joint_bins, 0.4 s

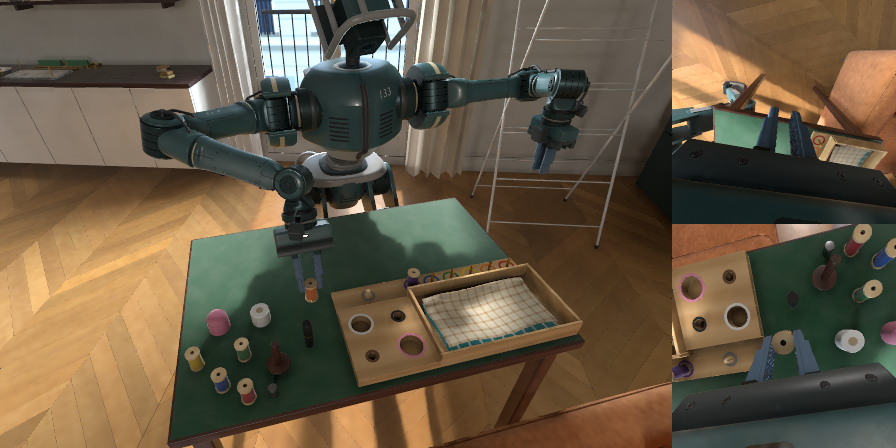R joints 107 52 -111 113 -105 67 63, 504 -219 112, 41 1 -91, 3 -100 0, 26. L joints 110 93 -91 119 98 -106 -62, 320 424 185, 1 1 -100, 100 1 1, 16. Torso joints 286. Base. Camera 1037 -274 666, -78 16 -61, 23 97 -3

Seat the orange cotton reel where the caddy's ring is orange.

124 89 133 124 130 124 134 52 128 128 128 128 128 128 128 37 128 128 128 128
